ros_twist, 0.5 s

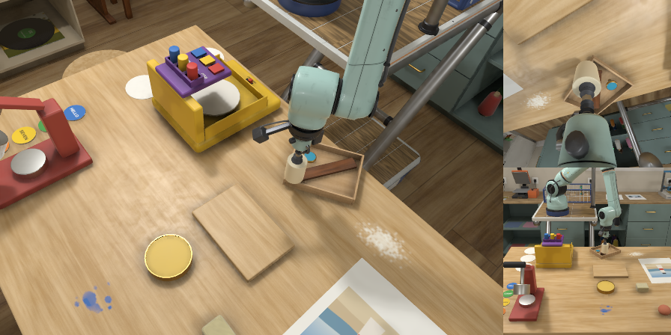R 590 271 111, 0 0 -100, -18 -98 0, 0. Camera 1031 604 797, -41 -44 -80, -78 63 5

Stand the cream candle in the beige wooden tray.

twist: {linear: {x: -0.174, y: 0.120, z: -0.037}, angular: {x: 0.00, y: 0.00, z: 0.00}}
gripper: {position: 0.000}
